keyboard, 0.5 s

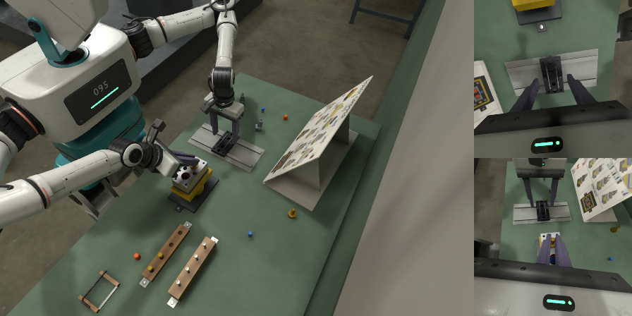R -133 736 549, 48 74 47, 70 0 -72, 11. L -38 818 725, 0 100 0, -86 0 51, 74. Base. Camera 882, 0 80 60, 100 -1 0

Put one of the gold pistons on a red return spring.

R> f8 x11
